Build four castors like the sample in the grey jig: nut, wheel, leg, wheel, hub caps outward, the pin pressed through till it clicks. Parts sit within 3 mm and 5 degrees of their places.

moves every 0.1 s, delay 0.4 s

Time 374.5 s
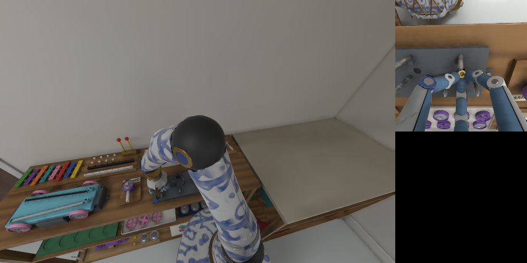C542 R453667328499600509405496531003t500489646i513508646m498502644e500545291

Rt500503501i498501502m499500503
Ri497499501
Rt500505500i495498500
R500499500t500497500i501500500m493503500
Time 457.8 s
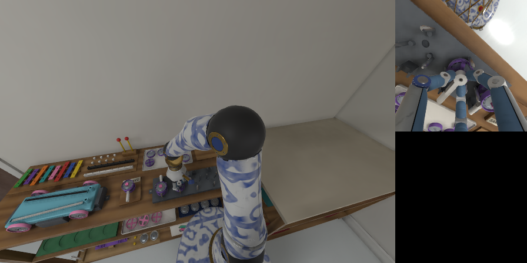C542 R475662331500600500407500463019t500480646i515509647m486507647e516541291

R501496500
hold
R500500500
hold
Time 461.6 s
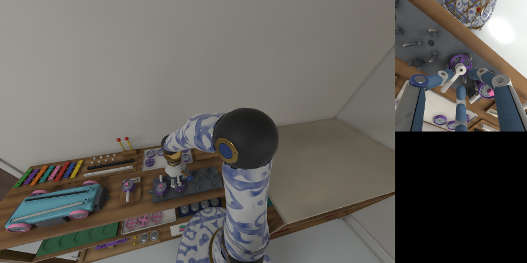C542 R475654332500600500406500467031t500476647i520512647m480511647e518539286

R498503517500521500500t500505500i495497500m505497500
R498504512500516500500t500505500i495497500m505497500
R498505507501510500500t500505500i495497500m505497500
R500507503501505500500t500505500i495496500m505497500
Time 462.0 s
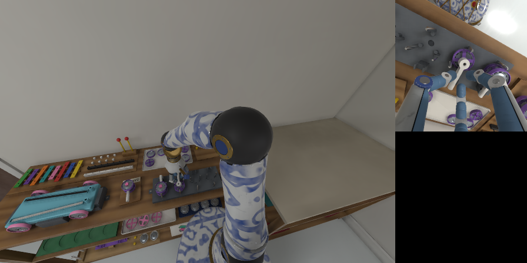C542 R474653337500600500401500490018t500483647i515509647m485509647e516540289

R501508501t500505499i495496499m506497499
R500506500t500502499i497498498m503498498
R500504500t500505498i493496496m506496496
R500502500
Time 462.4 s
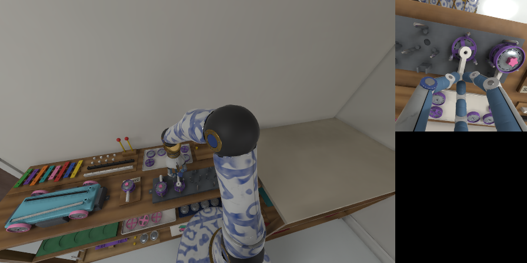C542 R473655342501600500401501515005t500489647i509506647m491505647e514542294

R500501500m506497497
hold
hold
hold
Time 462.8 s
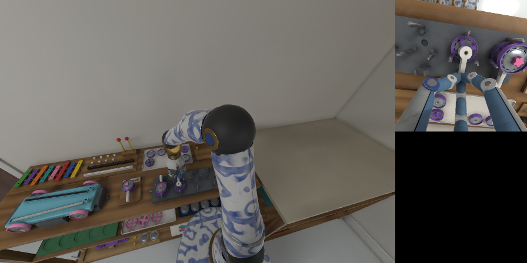C542 R474658343501600500401501516000t500492647i507504647m493504647e513543295

R500500500
hold
R500501500
hold
R498501500
R497501499
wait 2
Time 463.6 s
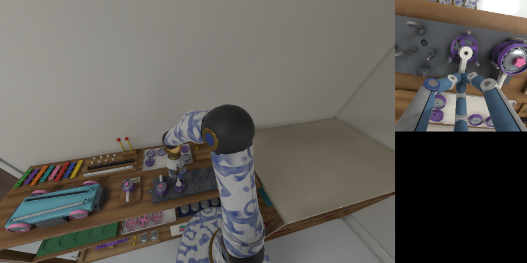C542 R474659343500600500401500516000t500492647i506504647m494504647e513543296

hold
hold
hold
R500497500t500502498i496498497m504498497
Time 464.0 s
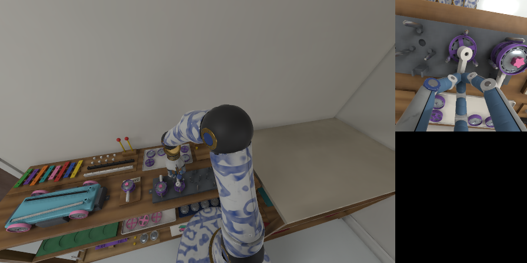C542 R473659343500600500401500516000t500492647i506504647m494504647e513543296

R500495500499500501500t500496499i502501499m498501499
R500492500t500490500i508505500m492505500
R502490497500500500500t500489500i510506500m490506500
R507491479
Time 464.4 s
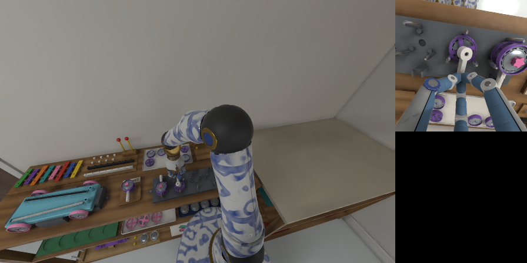C542 R473659342500600500401500516000t500492647i506504647m494504647e513543296

R511493463i505503500
R508496473
R503499491
hold
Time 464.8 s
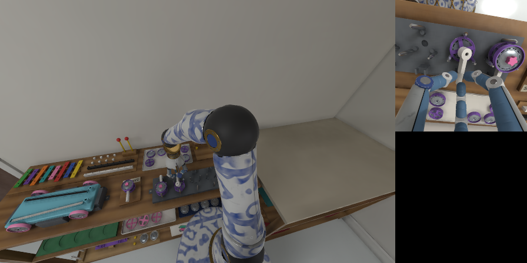C542 R473655340500600500401500516017t500482646i514508647m486508646e514542294

R500500500
R500500501t500502500i497499500m502499500
R501500510t500504500i496497500m504498500
R503501520t500504500i496497500m504498500
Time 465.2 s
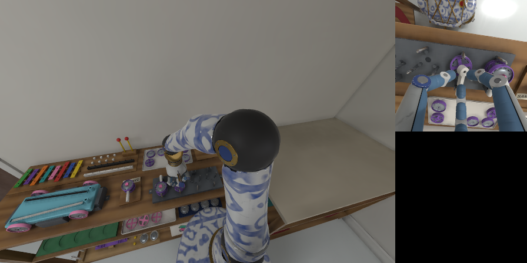C542 R476654331500600500401500516023t500480646i517510647m483510647e517539285

R505503528t500504500i495497500m504497500
R505506531t500504500i495497500m504497500
R505509527t500504500i495497500m504497500
R504510519t500504500i495497500m505498500
